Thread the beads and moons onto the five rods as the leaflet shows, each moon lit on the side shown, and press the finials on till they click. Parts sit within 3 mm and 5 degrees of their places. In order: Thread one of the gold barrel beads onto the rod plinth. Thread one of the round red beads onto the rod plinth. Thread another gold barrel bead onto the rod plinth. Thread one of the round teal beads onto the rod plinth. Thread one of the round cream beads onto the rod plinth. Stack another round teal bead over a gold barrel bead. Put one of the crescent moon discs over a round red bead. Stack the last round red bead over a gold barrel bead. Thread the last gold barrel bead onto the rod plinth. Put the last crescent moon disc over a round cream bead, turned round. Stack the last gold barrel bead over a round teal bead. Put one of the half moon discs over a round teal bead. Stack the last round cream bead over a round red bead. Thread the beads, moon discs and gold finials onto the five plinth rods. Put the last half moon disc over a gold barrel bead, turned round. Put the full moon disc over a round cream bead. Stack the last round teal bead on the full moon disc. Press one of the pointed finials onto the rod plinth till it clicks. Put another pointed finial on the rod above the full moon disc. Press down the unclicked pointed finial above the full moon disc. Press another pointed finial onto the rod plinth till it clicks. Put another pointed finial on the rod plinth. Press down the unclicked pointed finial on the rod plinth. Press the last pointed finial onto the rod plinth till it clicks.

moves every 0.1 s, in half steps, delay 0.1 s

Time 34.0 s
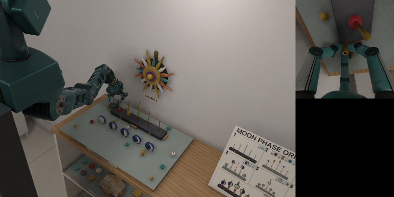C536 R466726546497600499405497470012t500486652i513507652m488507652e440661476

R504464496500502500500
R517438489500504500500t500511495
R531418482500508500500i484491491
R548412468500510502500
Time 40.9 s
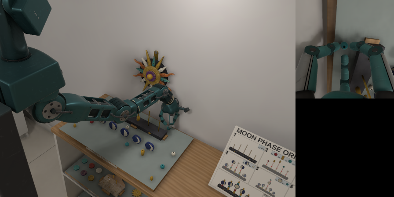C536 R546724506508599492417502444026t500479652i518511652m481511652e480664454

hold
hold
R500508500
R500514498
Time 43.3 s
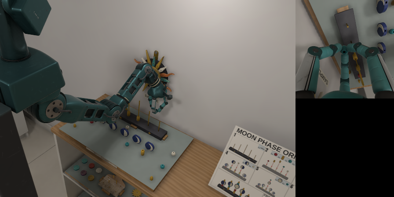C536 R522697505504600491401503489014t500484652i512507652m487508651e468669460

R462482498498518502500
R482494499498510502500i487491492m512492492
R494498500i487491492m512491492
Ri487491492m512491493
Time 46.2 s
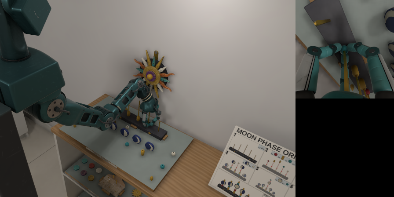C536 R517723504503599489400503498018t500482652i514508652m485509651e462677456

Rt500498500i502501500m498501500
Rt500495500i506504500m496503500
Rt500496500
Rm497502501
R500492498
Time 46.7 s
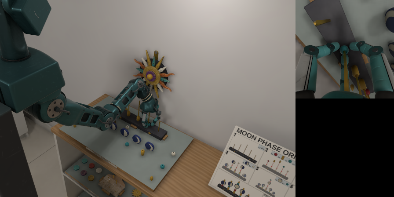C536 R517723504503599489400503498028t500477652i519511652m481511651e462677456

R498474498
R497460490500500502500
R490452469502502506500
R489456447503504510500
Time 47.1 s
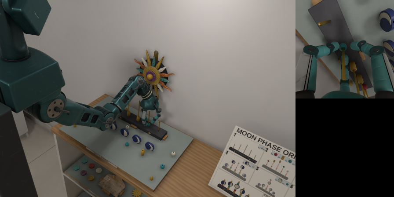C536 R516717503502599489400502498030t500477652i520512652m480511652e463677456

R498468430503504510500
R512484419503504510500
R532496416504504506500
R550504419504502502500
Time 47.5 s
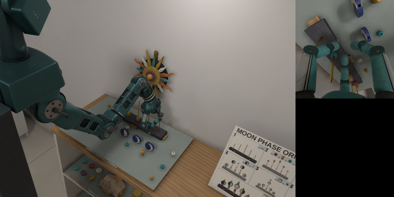C536 R518712485495600493400495501030t500477652i520512652m480511652e465684445

R566508425504500498500
R576510432504498496500
R581510438502496494500
R581512444502496494500
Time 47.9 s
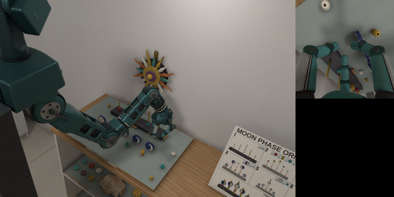C536 R534714471497600496400497500030t500477652i520512652m480511652e471685436

R581516446504496494500
R571522452
R548528464504498496500
R523528481
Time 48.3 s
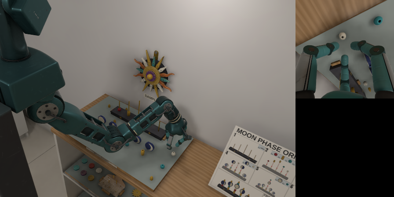C536 R548717461499600498400499498030t500477652i520512652m480511652e477683432

R506516492
R500504500
hold
hold
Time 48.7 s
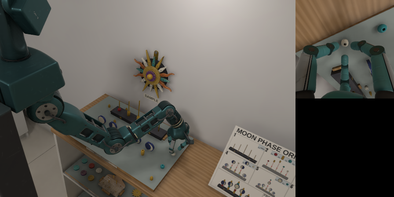C536 R549720460500600499400500498030t500477652i520512652m480511652e477684430

R500514500
R500526500500502500500
R498536500
R498536500t500502500i498499500m502499500
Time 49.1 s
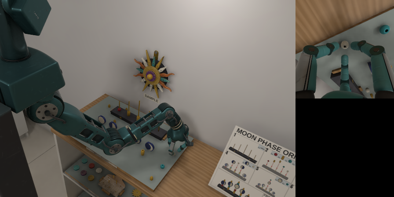C536 R549724460500600499400500498030t500477652i520512652m480511652e476685429

R500528500502500500500t500504500i496498500m504498500
R500516500m504498500
R500508500t500504500i496498500m504497500
Rt500504500i496498500m504497500
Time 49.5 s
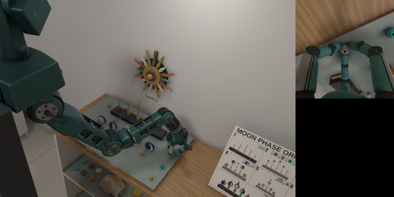C536 R549729460500600500400500498021t500481652i517510652m484509653e475686429

Rt500504500i496498500
Rt500501500i497498499m503498499
R500496500t500505497i491495495m509495495
R498484504t500510494i486492491m515492491
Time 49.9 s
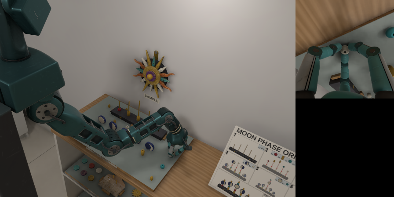C536 R549729460500600500400500498017t500483652i515508652m486508653e475686429

R493466512t500511494i485491491m516491490
R484452531i486492492
R473444553
R466442566
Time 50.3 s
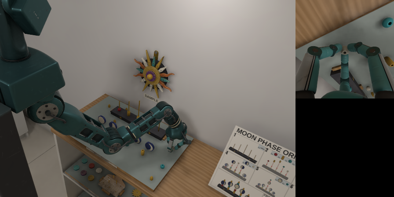C536 R546720466500600500400500498014t500484651i514508651m487508652e476684433

R464442570
R464444570
R462448570
R462454572
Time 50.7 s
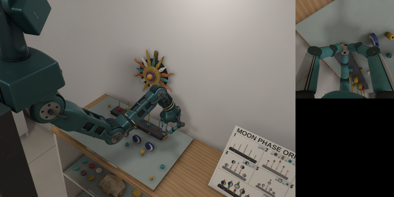C536 R538708481500600500400500498014t500484651i514508651m487508652e475679442

R464462574
R469476560
R478488543
R489496521500500500500
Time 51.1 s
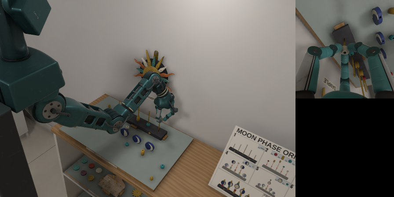C536 R531702494500600500400500499014t500484651i514508651m487508652e473674451

hold
hold
R500500500
hold
R500502500
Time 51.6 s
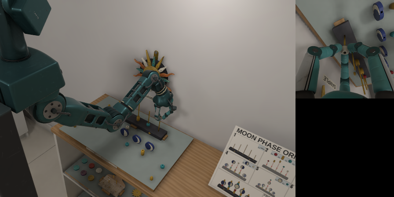C536 R531702495500600500400500499014t500484651i514508651m487508652e473674451

R500508500
R502512500
R500512500500498500500
R500510500
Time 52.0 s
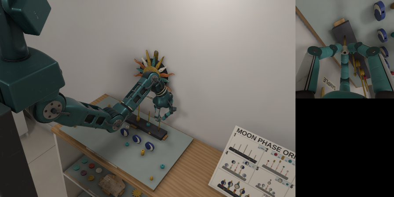C536 R531704495500600500400500498014t500484651i514508651m487508652e473674451

R500512500
R500512500
R500512498
R500510500
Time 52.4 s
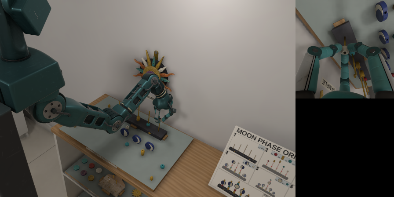C536 R531706495500600500400500498014t500484651i514508651m487508652e472675450

R500506500
hold
hold
R500514500
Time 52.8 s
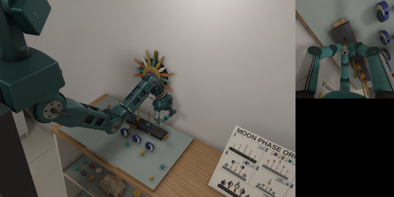C536 R531707495500600500400500498014t500484651i514508651m487508652e472676450

R500530500
R500548500
R500556500
R500554500
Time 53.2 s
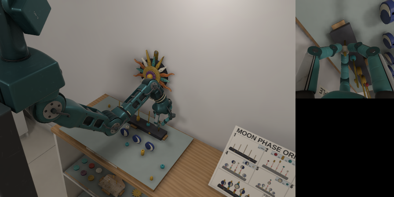C536 R531715495500600500400500498014t500484651i514508651m487508652e471677449

R500544500t500507497i490494495m511493494
R500530500t500502499i496498498m504497498
R500516500t500499500i501500500m499500500
R500506500t500499500
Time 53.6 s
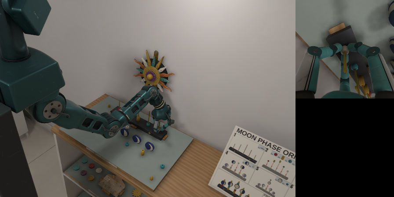C536 R531723495500600500400500498016t500484651i514508652m486508652e470679447

Rt500498500i501501500m499501500
Rt500498500i502501500m498501500
Rt500497500i503502500m497502500
hold
R500498500t500499500m497502500
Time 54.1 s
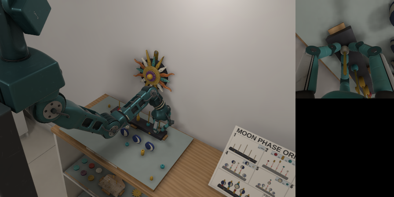C536 R531724495500600500400500498023t500480651i517510652m483510652e470680447

R500490500m498501500
R498480498t500499500m498501500
R496478494i501501500
R493482486t500498501
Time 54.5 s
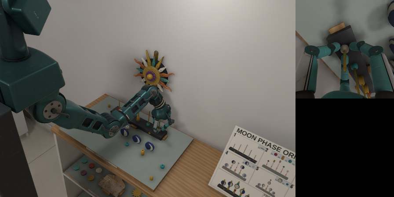C536 R531721495500600500400500498026t500479651i518511652m481511652e470680447

R487490473500502502500t500498501
R486496457500502504500i501501501
R491500435
R498500418500500504500
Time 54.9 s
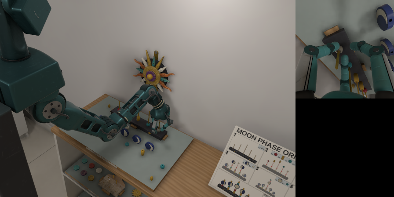C536 R529719487499600500400499498029t500477652i520511652m480511652e468684442

R509500402500500502500
R521498397m499500500
R526498395498500498500
R524496395498500496500
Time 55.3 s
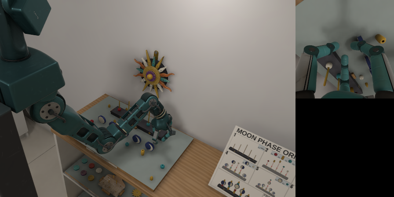C536 R532719467498600501400498499029t500477652i520512653m480511652e467691430

R520498393
R511502396
R504508418
R499512444
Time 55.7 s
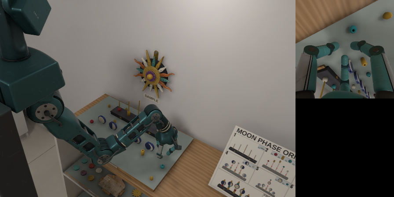C536 R535719445500600500400500498030t500477652i520512653m480512652e465694419

R497510472498498500500
hold
hold
hold
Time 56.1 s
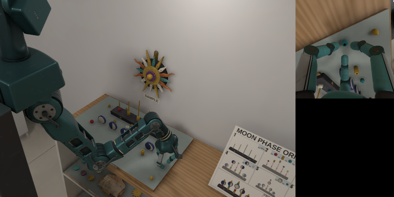C536 R535720439500600500400500498030t500477652i520512653m480512652e464695417

R500512500
R500526500
R500534502
R498536502500502500500t500503500i497498500m502499500
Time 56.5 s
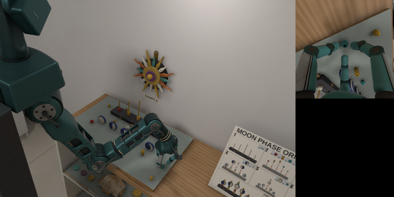C536 R535724439500600499400500498030t500477652i520512653m480512652e462696417

R500528500t500505500i495497500m504498500
R500516500t500505500
R500506500t500505500i495497499m504498500
Rt500504500m504498500
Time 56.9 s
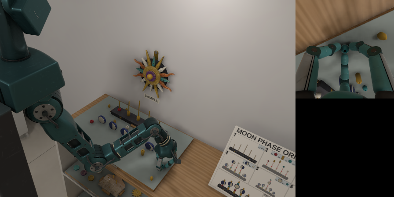C536 R535729439500600500400500498021t500482652i516509653m483510652e461697416

Ri497498500m504498500
Rt500503498i496498498m503498498
R500498502t500507496i490494494m509495495
R496482508t500511494i485492491m513492492
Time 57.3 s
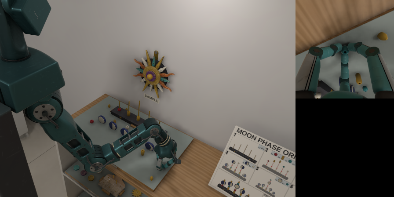C536 R535729440500600500400500498016t500484652i514508653m485509652e461697416

R489462519m514492492
R474452545t500511495i486492492m515491492
R458452570502500500500
R448456583
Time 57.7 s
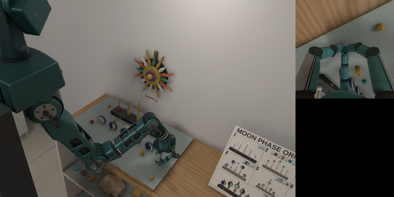C536 R532723444500600500400500498014t500486651i513507652m485508652e462696419

R443460585500500500500i485492492
R439462585
R438462583
R438464583
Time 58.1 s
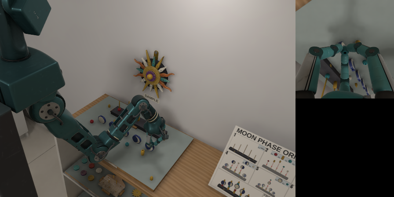C536 R518713464501600500400501498014t500486651i513507652m485508652e459694431

R438464583
R438464583500500500500
R442464583
R445464587
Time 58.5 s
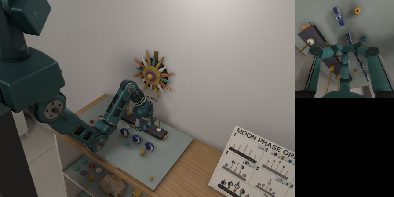C536 R505705482502600500400502498014t500486651i512507652m485508652e456689443

R449466589
R453468594
R459472598
R467476600
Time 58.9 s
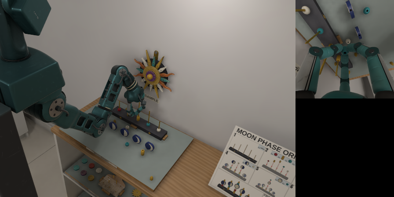C536 R494698502501600500400501498014t500486651i512507652m485508652e453680457

R475480599502498502500
R484486583m515491491
R491494560
R498498532
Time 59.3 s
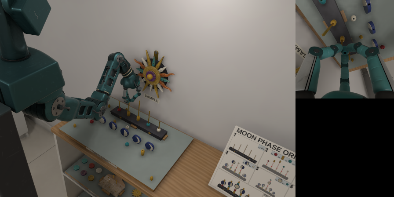C536 R489694521500600500400500498014t500486651i512507652m485508652e452670468

hold
hold
hold
hold
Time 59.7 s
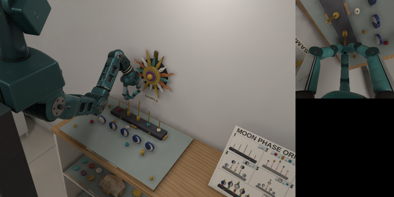C536 R489694524500600500400500498014t500486651i513507652m486508652e452669469

R500502500
R500506500
R500510498
R502510498498502500500
